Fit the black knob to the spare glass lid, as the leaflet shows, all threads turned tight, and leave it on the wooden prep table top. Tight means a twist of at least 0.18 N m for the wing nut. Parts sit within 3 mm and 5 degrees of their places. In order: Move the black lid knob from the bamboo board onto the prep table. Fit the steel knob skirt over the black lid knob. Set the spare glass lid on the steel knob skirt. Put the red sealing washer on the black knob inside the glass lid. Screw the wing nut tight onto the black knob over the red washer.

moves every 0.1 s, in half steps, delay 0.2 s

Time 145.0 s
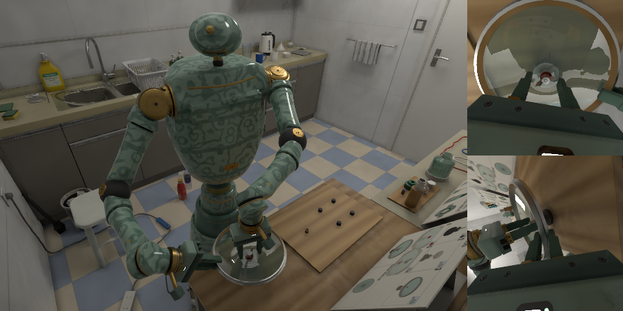C535 R493677367581551530454586479015e408645410 L515681376500600500412500453050e553616437

L500498500500392500500
L498500500498392500500e502490496
L500500500498396500500
L500498502500410500500
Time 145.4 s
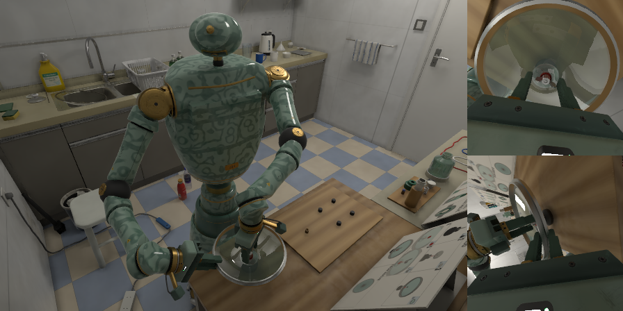C535 R493677367581551530454586479015e408646410 L515681376500600500471500404050e553615437

L500498502500430500500
L498498500500460500500
hold
hold
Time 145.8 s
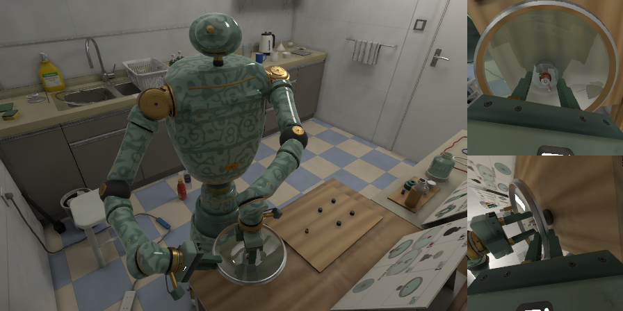C535 R493677367581551530454586479015e408646410 L515680376500600500522500402050e554614437

hold
hold
L500498502498500500460
L500498502498500500460
L502500502500500500460
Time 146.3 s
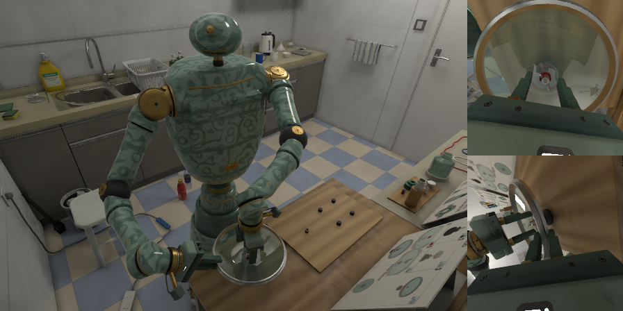C535 R493677367581551530454586479015e408646410 L515680376500600500523500403048e554614437

L500500502502500500482
L500500502500504500500
L500500502500526500500
L500502502500554500500
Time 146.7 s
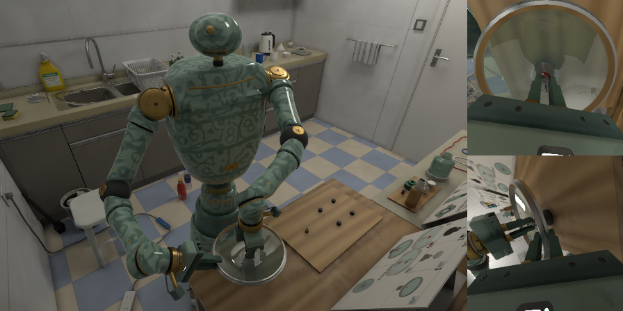C535 R493677367581551531454586479015e408646410 L515680376500600500522500402015e554614437

L500502500502582500500
L500502502502600500500
L500504502502608500500
L500504502502612500500
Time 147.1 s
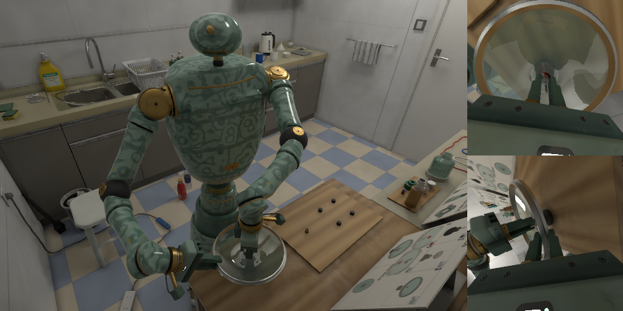C535 R493677367581551530454586479015e408646410 L515680376500600500469500405015e554615437

L502504502502612500500
L502504502502610500500e500500502
L502504504502610500500
L502504504502610500500
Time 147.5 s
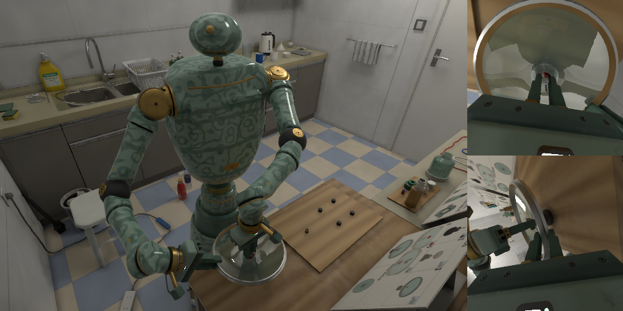C535 R493677367580551530453586479015e408645410 L515680376500600500410500457015e553616437

R500500500 L502504504502600498500
L502504504502586498500
R500500500500502500500 L502504504502578500500
L504504504502574500500
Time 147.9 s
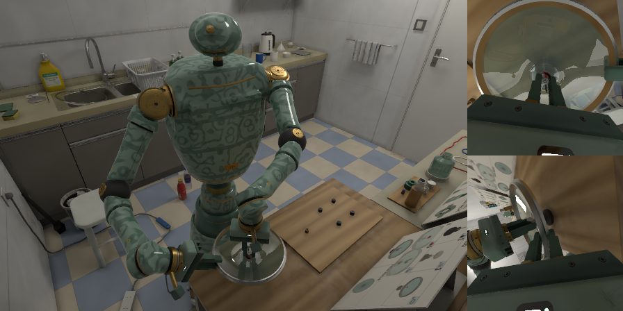C535 R493677367581551531454586479015e408645410 L515680376500600499404500526015e553616438

L504504504502570500500
L504504502502566498500
L504504502502562498500
L504504502500558498500
